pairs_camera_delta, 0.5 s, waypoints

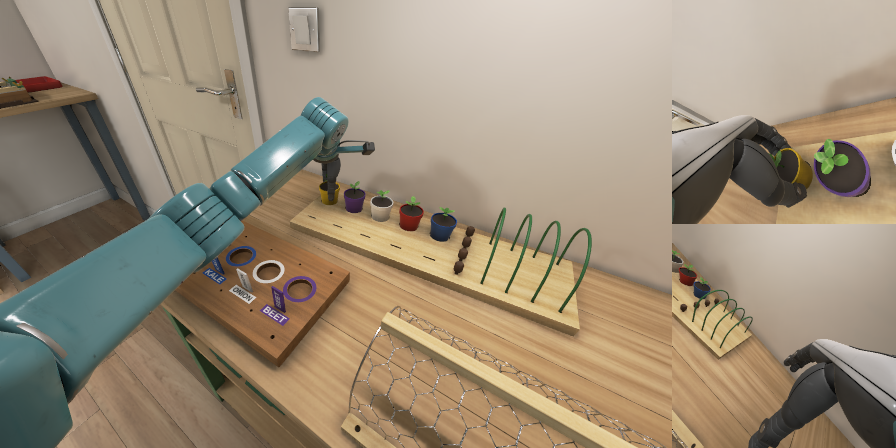R 446 80 190, 0 79 61, 46 -54 71, 96, tips 15 -12 123, 21 106 124, 4 106 125. L -14 -89 715, 1 80 60, 9 60 -80, 44, tips 15 -16 125, 24 -75 126, 6 -75 125. Base. Head 27 37. Camera 418, 0 -79 -61

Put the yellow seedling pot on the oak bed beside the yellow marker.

L: position x=+0 y=+0 z=+0 grip=-17 thumb thumb_x=+1 thumb_y=-12 thumb_z=-1 index index_x=-1 index_y=+6 index_z=-1 middle middle_x=+0 middle_y=+5 middle_z=-1 | head pan=-0.1 tilt=+0.1
